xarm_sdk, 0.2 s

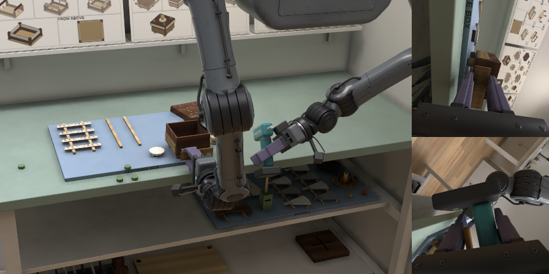R 119 21 864, -13 91 -39, -78 15 61, 51. L 243 164 825, 100 1 1, -1 0 100, 28. Base. Camera -1166 676 1630, 83 -33 -44, -35 -94 4
right.set_servo_cartesian([119.0, 20.7, 863.9, 122.6, 43.8, -148.0])
right.set_gripper_position(466)
left.set_servo_cartesian([243.0, 164.4, 824.8, 89.6, 0.0, 90.3])
left.set_gripper_position(249)
base.move(0.0, 0.0, 0.0)

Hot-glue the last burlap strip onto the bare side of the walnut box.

right.set_servo_cartesian([119.0, 20.7, 864.4, 122.6, 43.9, -147.9])
right.set_gripper_position(455)
left.set_servo_cartesian([246.0, 164.6, 824.8, 89.6, 0.0, 89.8])
left.set_gripper_position(159)
base.move(0.0, -0.2, 0.0)
